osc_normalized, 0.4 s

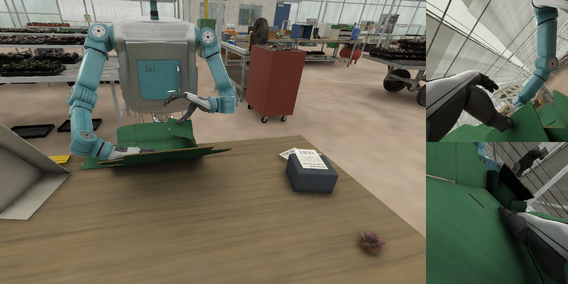R 533 -103 771, 3 38 -93, 5 93 38, 30, tips 55 104 75, 27 143 96, 4 154 102. L 463 31 968, 15 -84 -53, -9 52 -85, 76, tips 16 -6 125, 21 -95 125, 5 -99 125. Base. Camera 1249 -22 1287, -84 23 -49, 24 97 3

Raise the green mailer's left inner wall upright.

[0.000, 0.000, 0.000, 0.000, 0.000, 0.000, 0.70, 0.000, 0.000, 0.000, 0.000, 0.000, 0.000, 0.000, 0.000, 0.000, 0.014, 0.238, 0.295, 0.230, 0.074, 0.158, 0.00, -0.001, -0.043, 0.000, -0.001, 0.092, 0.001, -0.003, 0.094, -0.001, 0.000, 0.000, 0.000]
